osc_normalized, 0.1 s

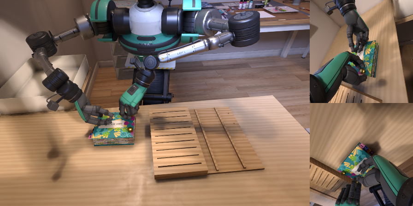R 507 -92 82, -15 92 -35, 6 -35 -94, 11, tips 15 34 125, 23 60 125, 6 60 126, -10 40 66, -21 39 60. L 453 -20 61, -2 1 -100, -71 71 2, 22, tips 15 -29 124, 24 -65 125, 6 -65 126, -10 -40 66, -21 -39 59. Base. Camera 990 154 570, -76 -11 -64, -12 99 -3

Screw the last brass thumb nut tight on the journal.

[0.000, 0.000, 0.000, 0.000, 0.000, 0.000, 0.70, 0.000, 0.000, 0.000, 0.000, 0.000, 0.000, 0.000, 0.000, 0.000, 0.000, 0.000, 0.000, 0.000, 0.000, 0.000, 0.000, 0.000, 0.000, -0.004, -0.002, 0.282, 0.55, 0.000, 0.000, 0.000, 0.000, 0.000, 0.000, 0.000, 0.000, 0.000, 0.000, 0.000, 0.000, 0.000, 0.000, 0.000, 0.000, 0.000, 0.000]
